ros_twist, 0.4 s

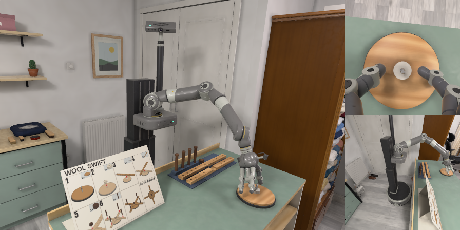R 845 72 77, 44 2 -90, 6 -100 1, 61, tips 0 -44 176, 30 125 157, 0 40 178, -30 121 160. Base. Camera 1265 -997 710, -69 68 -25, 70 72 4

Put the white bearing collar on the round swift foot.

twist: {linear: {x: 0.000, y: -0.002, z: 0.063}, angular: {x: -0.01, y: 0.01, z: 0.00}}
gripper: {position: 0.061}
thumb: {thumb_x: 0.000, thumb_y: 0.000, thumb_z: 0.000}
index: {index_x: 0.000, index_y: 0.000, index_z: 0.000}
middle: {middle_x: 0.000, middle_y: 0.000, middle_z: 0.000}
ring: {ring_x: 0.000, ring_y: -0.003, ring_z: 0.002}
cmd_vel: {linear: {x: 0.000, y: 0.000}, angular: {z: 0.000}}
